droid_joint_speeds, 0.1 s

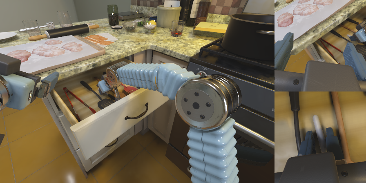R joints -34 30 -8 89 -16 29 2, 630 39 19, 58 35 -74, 51 -86 0, 23. L joints -101 -31 -23 119 -89 87 40, 378 171 282, 97 2 -25, -10 -89 -45, 94. Torso joints 247. Camera 57 -16 432, 78 -16 -60, -20 -98 0

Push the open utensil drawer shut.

[-0.04, -0.16, 0.00, 0.01, 0.00, 0.23, 0.00, 0.75, 0.00, 0.00, 0.00, 0.00, 0.00, 0.00, 0.00, 0.00, 0.000]
